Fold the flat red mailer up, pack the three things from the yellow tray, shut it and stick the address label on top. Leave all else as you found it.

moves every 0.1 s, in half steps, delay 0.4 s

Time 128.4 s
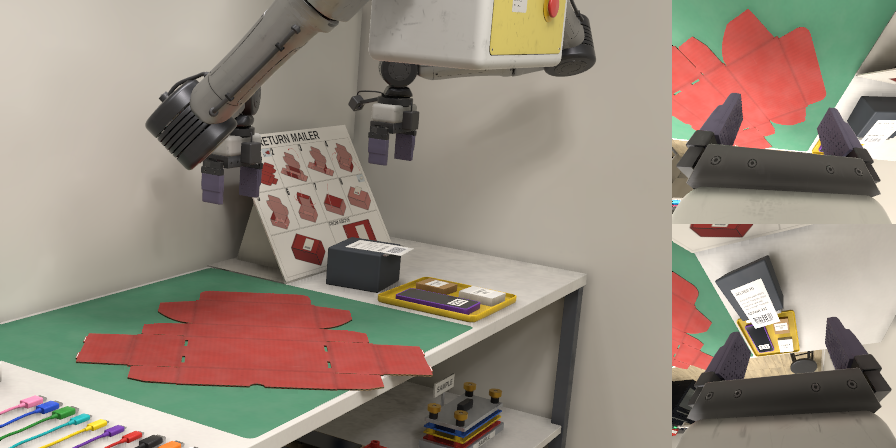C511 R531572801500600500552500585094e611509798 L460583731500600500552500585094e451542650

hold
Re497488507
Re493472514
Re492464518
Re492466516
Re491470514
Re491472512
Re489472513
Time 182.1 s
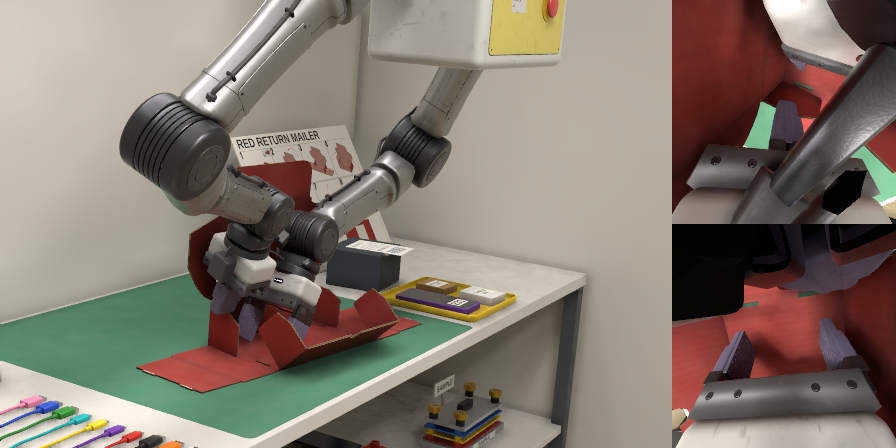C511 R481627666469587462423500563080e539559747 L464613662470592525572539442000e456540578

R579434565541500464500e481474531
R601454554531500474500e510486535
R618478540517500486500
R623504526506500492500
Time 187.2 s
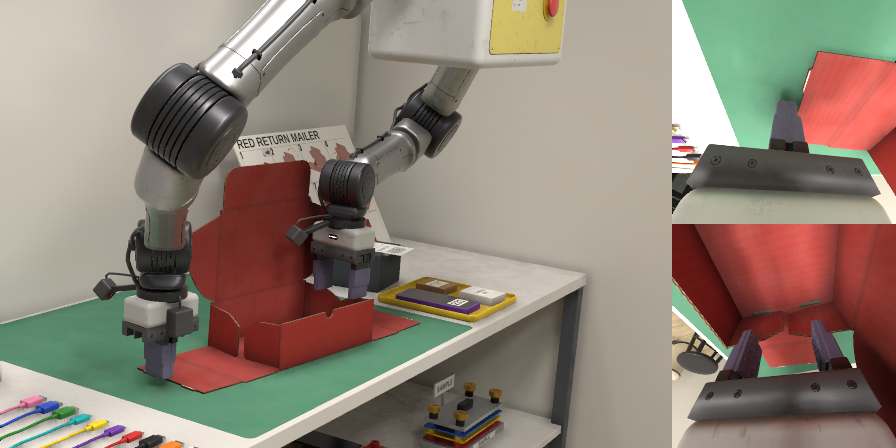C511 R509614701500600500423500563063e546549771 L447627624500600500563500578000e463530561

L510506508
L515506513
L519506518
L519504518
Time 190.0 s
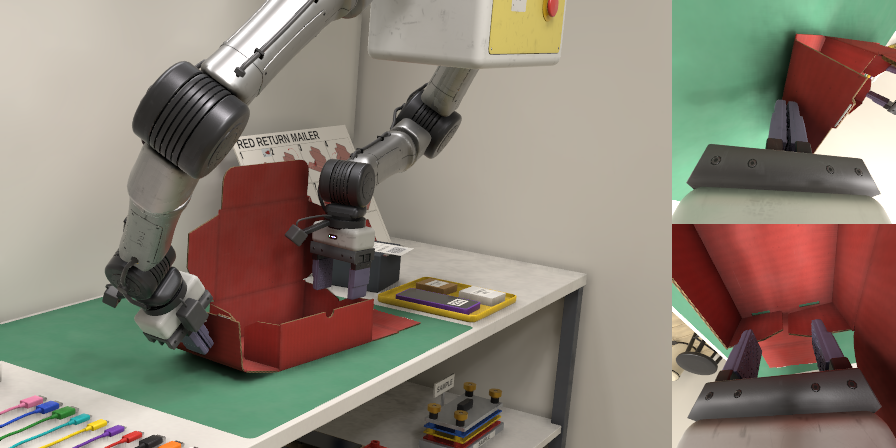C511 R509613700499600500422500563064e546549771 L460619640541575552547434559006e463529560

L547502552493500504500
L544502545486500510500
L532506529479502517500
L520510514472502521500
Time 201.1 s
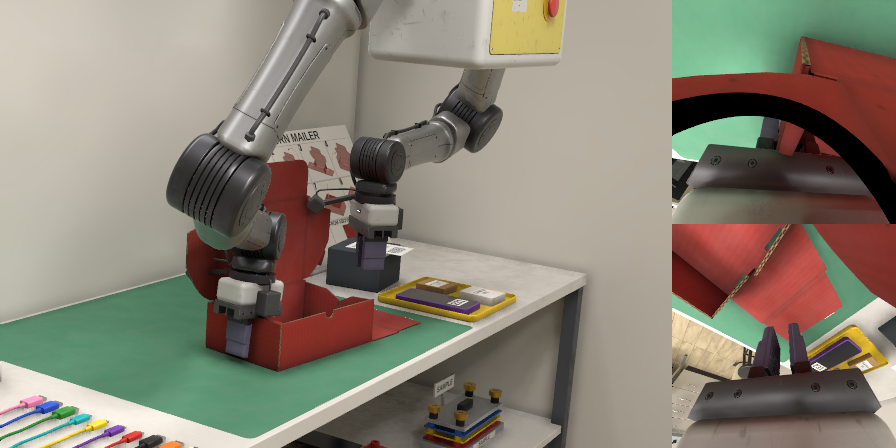C511 R523605714500600500472500596010e568546781 L473628656493599491562512578014e469552585

R523538544500562500500
R520552541500558500500
R516562533500550500500
R511562520500532500500
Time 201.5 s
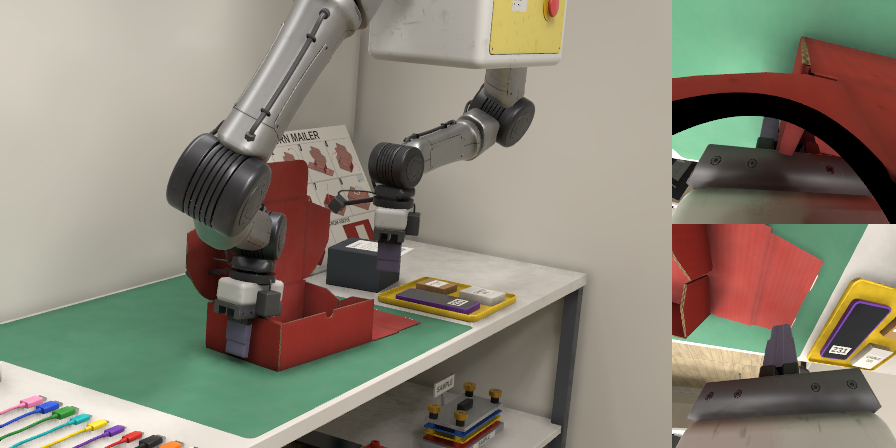C511 R530609724500600500519500598000e582543784 L473628656493599491562512578014e469552585

R504550507
R500530500
hold
hold
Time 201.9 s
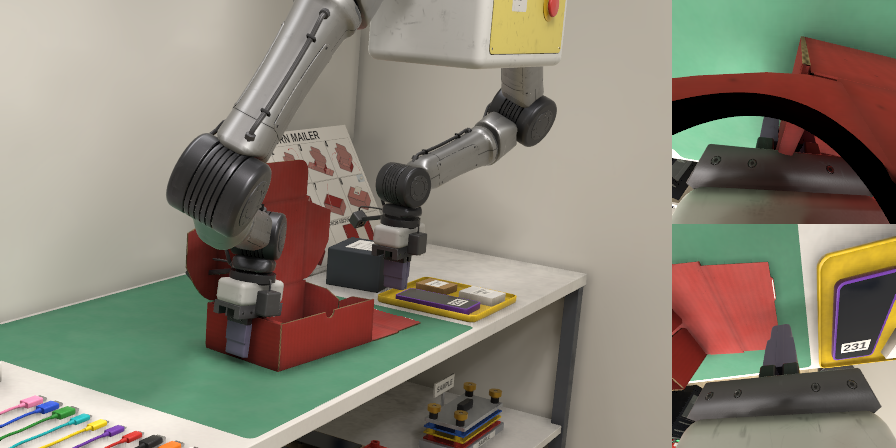C511 R534620733500600500558500581000e591542782 L473628656493599491562512578014e469552585

hold
R500504502
R500510500e492502500
R500514498
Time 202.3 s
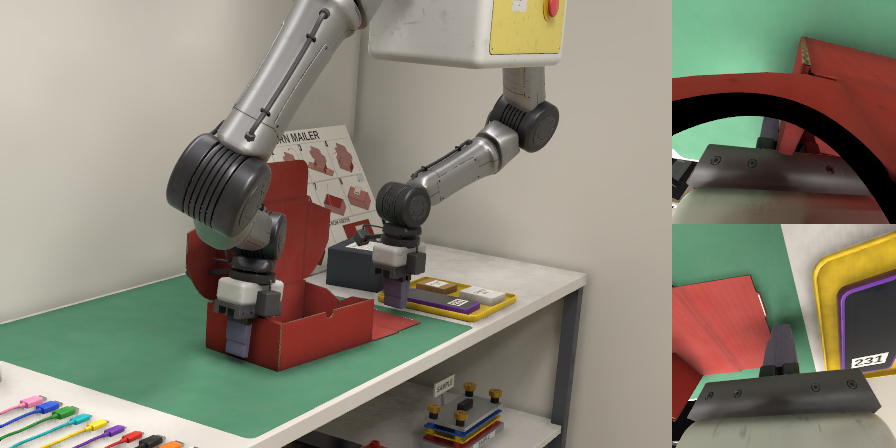C511 R535627733500600500562500578000e592544780 L473628656493599491562512578014e469552585

R500516498
R499514496
R496510493
R491506490
R488506484
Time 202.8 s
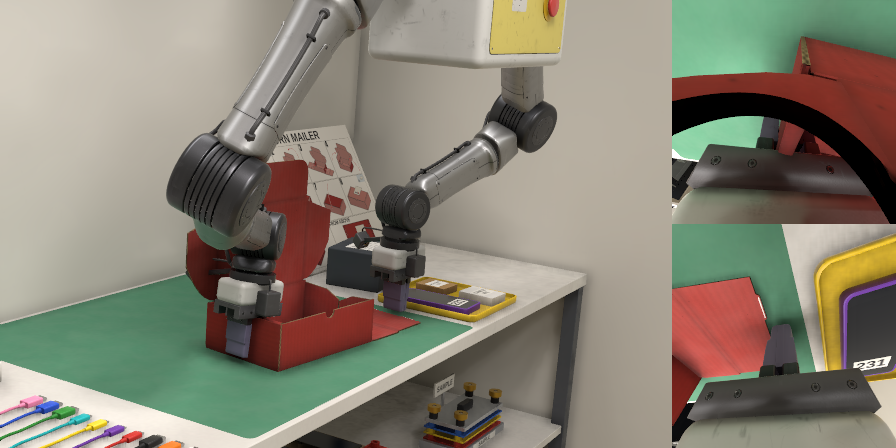C511 R534629733500600500562500578000e591545780 L473628656493599491562512578014e469552585

R483504479
R485504481
R488500484499502502500
R488496484
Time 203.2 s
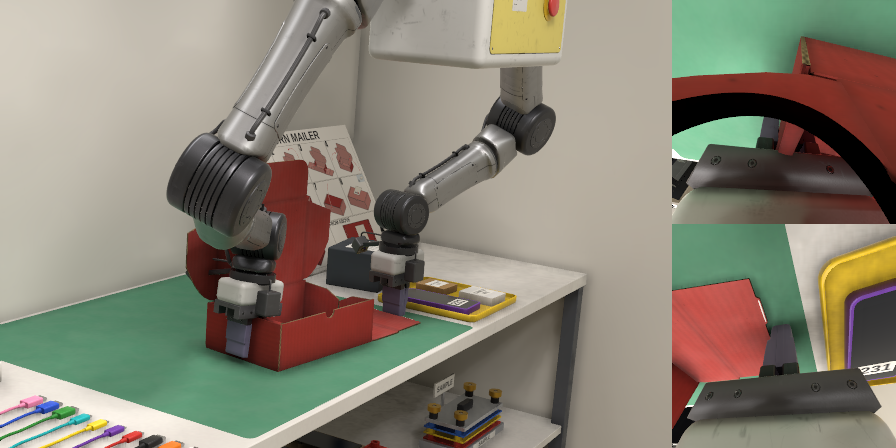C511 R534630733501600500562499578000e590546778 L473628656493599491562512578014e469551585

R489488486490500509500
R489480486481500517500
R493472487474500522500
R493464487469500526500
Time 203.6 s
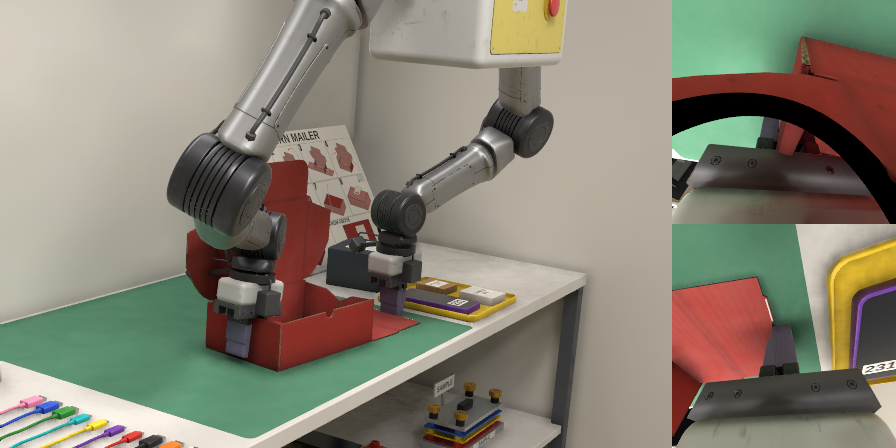C511 R533630732501600501562498578000e589547777 L473628656493599491562512578014e469551584

R488456482467500526500
R481454474467500526500
R467470454467500526500e502492508
R455492441467500526500
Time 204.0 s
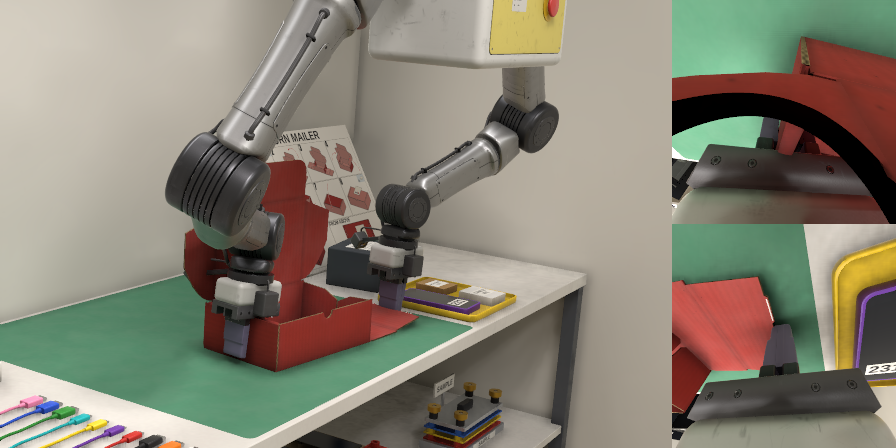C511 R532627731493599491562511578000e593544780 L472628656492599491562512578015e469551584

R464522451467500526500
R482538476469500526500
R491534490481500517500
R498512499
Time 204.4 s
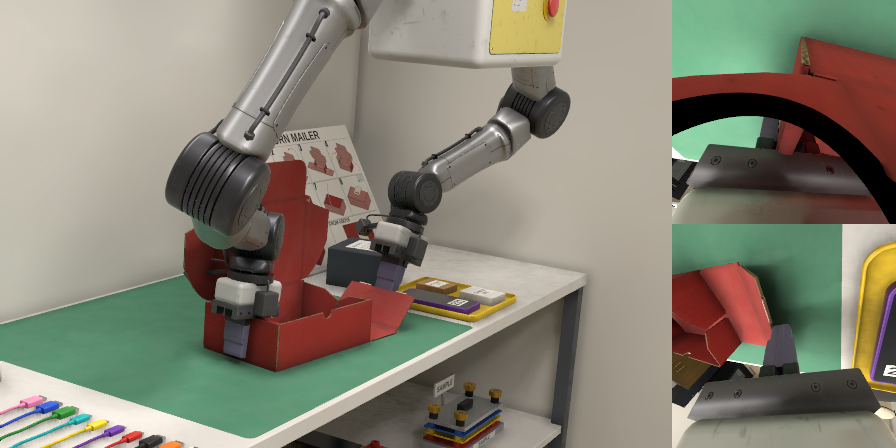C511 R528619725475592469557540572000e597538784 L472628656492599491562512578015e469551584

hold
hold
R494488493497500503540
R487472487493500506540
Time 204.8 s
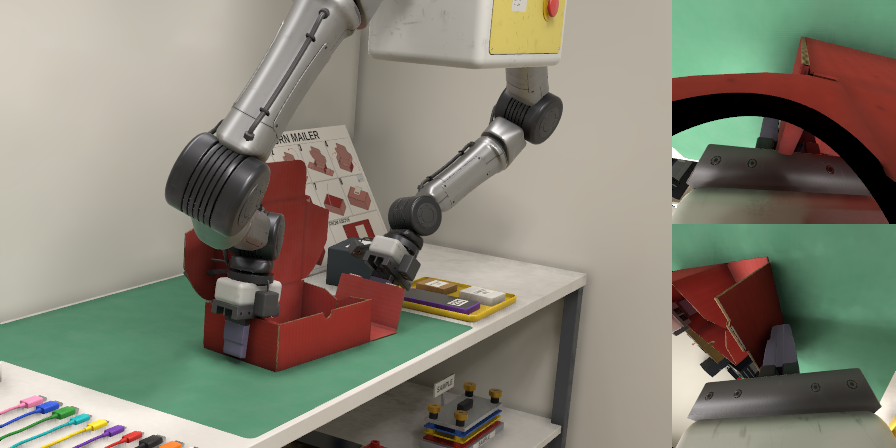C511 R523624719461579452549562562000e594541783 L472628656492599490562512578015e469551585

R478462474491500506540
R469460466491500506540
R463468457493502506540
R458480452493502506540
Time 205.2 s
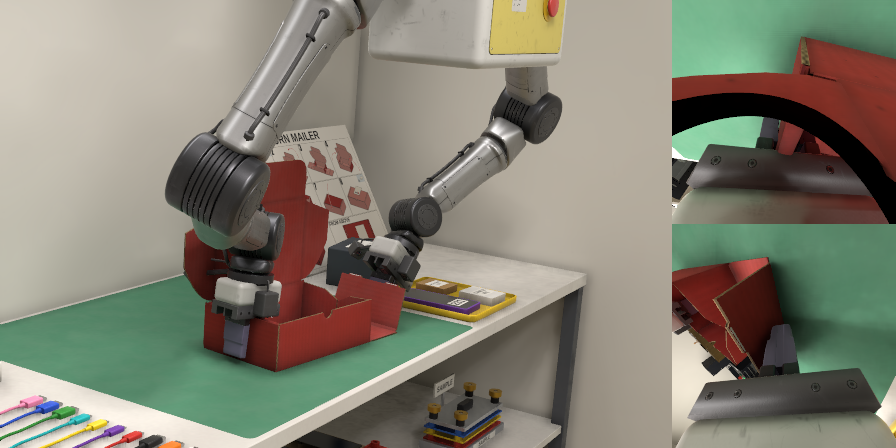C511 R523623718460578451548563561000e594541783 L472628656492599490562512578015e469551585

R457492449
R455498447500500500500
R457500449507500494500e465542457
R463502455514500489500e463538455
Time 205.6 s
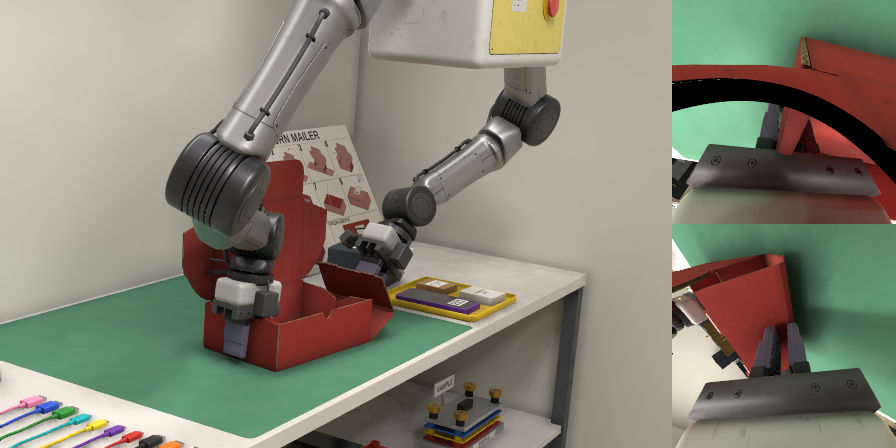C511 R517616711457573446545569557017e593542782 L472628656492599490562512578015e469551585

R477504473521500483500e468532458
R492508485526500479500e471526464
R493510487527500477500
R493512489527500477500
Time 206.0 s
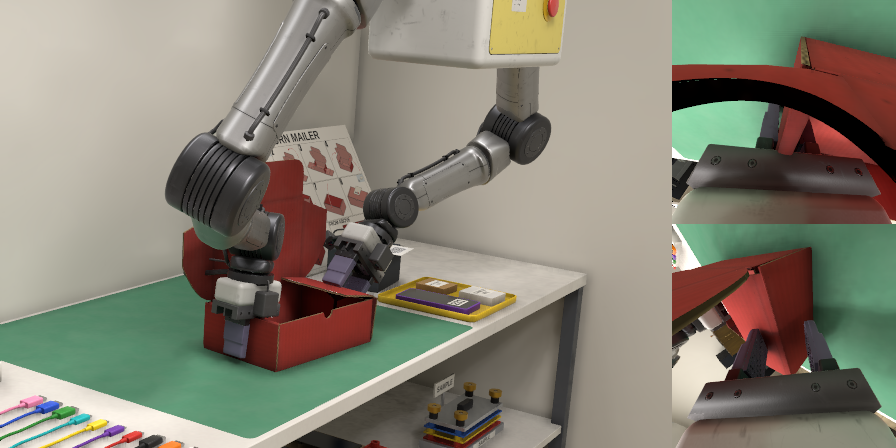C511 R508614700457572446545569556048e587551773 L472628656492599490562512578015e469551585

R493514489527500477500
R495516489527500477500
R496518491526500479500
R496520491526500479500
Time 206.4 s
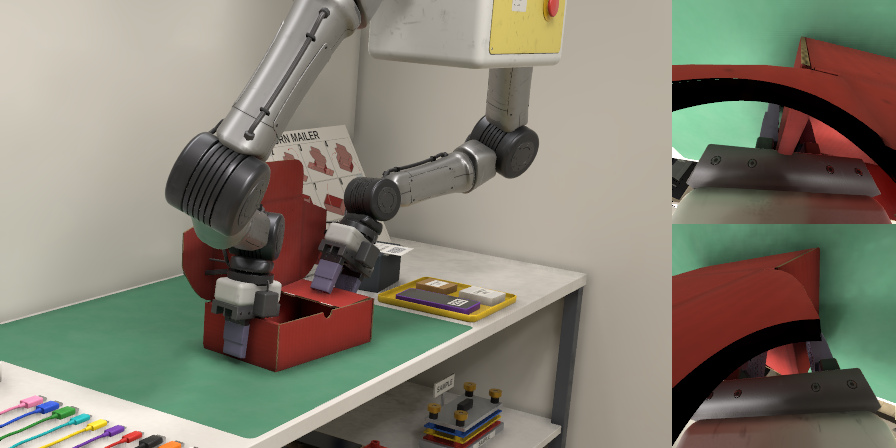C511 R505615697469587461554550568049e580556766 L472628655492599490562512578015e469551584

R496518491526500478500
R498518492526500478500
R501518498526500479500e456508469
R507516503524500482500
